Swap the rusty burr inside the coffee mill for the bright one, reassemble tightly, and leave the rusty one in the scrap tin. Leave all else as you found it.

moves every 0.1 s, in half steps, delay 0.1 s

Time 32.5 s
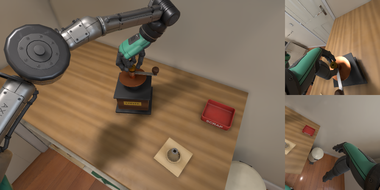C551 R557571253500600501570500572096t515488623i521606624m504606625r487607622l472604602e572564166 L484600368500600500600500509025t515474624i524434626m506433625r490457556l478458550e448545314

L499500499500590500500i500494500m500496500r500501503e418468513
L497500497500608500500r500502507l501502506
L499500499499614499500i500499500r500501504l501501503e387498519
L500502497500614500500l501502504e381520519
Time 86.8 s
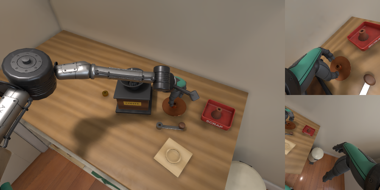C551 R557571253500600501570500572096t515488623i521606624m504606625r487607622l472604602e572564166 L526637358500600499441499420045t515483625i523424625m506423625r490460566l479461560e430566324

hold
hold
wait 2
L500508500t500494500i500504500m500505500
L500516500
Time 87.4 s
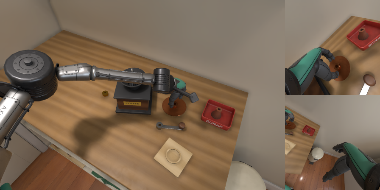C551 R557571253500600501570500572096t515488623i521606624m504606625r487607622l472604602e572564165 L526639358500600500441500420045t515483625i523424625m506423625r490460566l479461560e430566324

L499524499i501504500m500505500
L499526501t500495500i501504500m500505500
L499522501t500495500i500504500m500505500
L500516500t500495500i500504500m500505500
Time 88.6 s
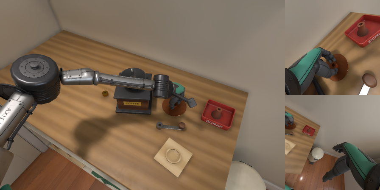C551 R557571253500600501570500572096t515488623i521606624m504606625r487607622l472604602e572564165 L526645358500600500441500420020t515470625i524435626m506436626r490460565l478461559e431569324

Li499508498m500509497r500500497l501499497
L500496500r500500497
L499492499l500500498
L499480499r500500497l500500498
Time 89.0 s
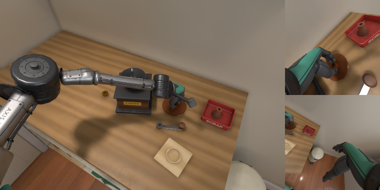C551 R557571253500600501570500572096t515488623i521606624m504606625r487607622l472604602e572564165 L526645358500600500441500420019t516470624i524435625m506436626r490460561l479460555e431569324

L500468500
L497444500500496500500r500499497l500499498
L492424500500494500500e486468500
L483406503500492500500t501482494i498509497m500510496l500499498e476458499
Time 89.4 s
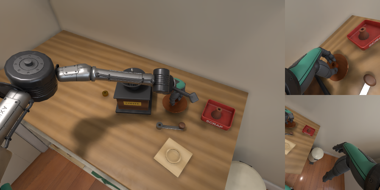C551 R557571253500600501570500572096t515488623i521606624m504606625r487607622l472604602e572564165 L526637358500600500442500419019t516470624i524435625m506436626r490460558l479459553e429567324

L473398505500490500500t501480494i498510497r500499499e469458498
L463398506500488500500t501478493i498511497m500512495e466464498
L455400509500488500500r500499499e462466496
L445408511499488501500r499499499e452474495
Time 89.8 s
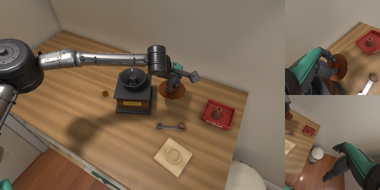C551 R557571253500600501570500572096t515488623i521606624m504606625r487607622l472604602e572564166 L520617360501600500448500415019t515470625i524435625m506436626r490459557l478459551e423559324

L439410514500488500500e449476492
L430418515500488500500e445478491
L422426517499488501500
L417432520499488501500
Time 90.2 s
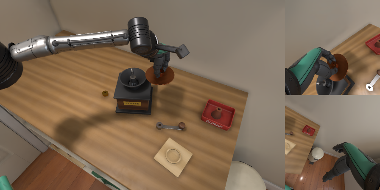C551 R557571253500600501570500572096t515488623i521606624m504606625r487607622l472604602e572564166 L507599363501600500456501410019t515470625i524435625m507436626r490458556l478459551e412554322

L414446520499490501500
L420462517500492500500
L430480515500492500500
L448500511
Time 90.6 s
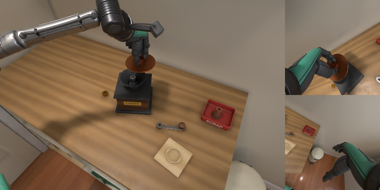C551 R557571253500600501570500572096t515488623i521606624m504606625r487607622l472604602e571564165 L490589366501600500462500408019t515470625i524435625m507436626r490458556l478459551e400554320

L466514509
L485520504499498501500
L496520501
hold
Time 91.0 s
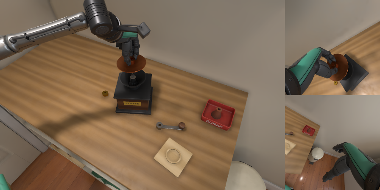C551 R557571253500600501570500572096t515488623i521606624m504606625r487607622l472604602e572564165 L484592368500600500464500407019t515470625i524435625m507436626r490458556l478459551e394557318

hold
L499498499
hold
hold
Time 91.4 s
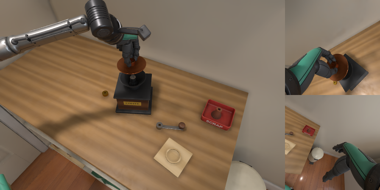C551 R557571253500600501570500572096t515488623i521606624m504606625r487607622l472604602e572564165 L484593368500600500464500407019t515470625i524435625m507436626r490458556l478459551e394557318

hold
L500510500501500499500t503478493r500499499
L499522499
L499528499
L499524499
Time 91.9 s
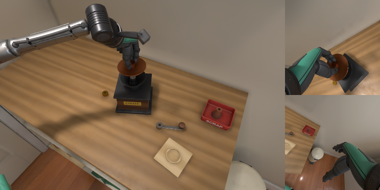C551 R557571253500600501570500572096t515488623i521606624m504606625r487607622l472604602e572564165 L484597368501600500464500407019t516470625i524435626m507436626r490457556l478459551e393559318

L500520500
L500520500
L499520499
L499520499
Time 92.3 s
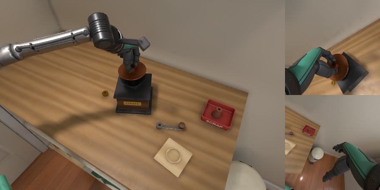C551 R557571253500600501570500572096t515488623i521606624m504606625r487607622l472604602e572564165 L484600368501600500464500407019t516470625i524435626m507436626r490457556l478459551e392560318

L500518500
L500520500
L500520500e496498496
L499520499
